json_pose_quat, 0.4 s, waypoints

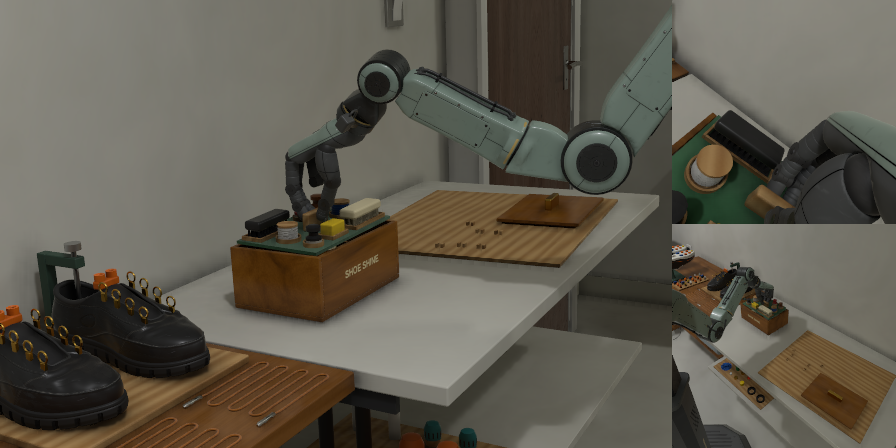R 672 -327 148, 3 -7 -100, 69 -72 7, 8, tips 20 42 148, 31 69 150, 9 69 150, -13 52 68. Base. Camera 939 1102 481, -20 -95 -24, -97 22 -5
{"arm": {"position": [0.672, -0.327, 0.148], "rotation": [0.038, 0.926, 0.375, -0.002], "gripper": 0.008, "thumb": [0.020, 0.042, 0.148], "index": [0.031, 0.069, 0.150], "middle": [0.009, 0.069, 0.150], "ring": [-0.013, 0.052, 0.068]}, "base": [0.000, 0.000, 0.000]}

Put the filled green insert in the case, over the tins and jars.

{"arm": {"position": [0.672, -0.324, 0.144], "rotation": [0.034, 0.926, 0.375, 0.000], "gripper": 0.000, "thumb": [0.024, 0.071, 0.136], "index": [0.028, 0.054, 0.144], "middle": [0.007, 0.055, 0.143]}}
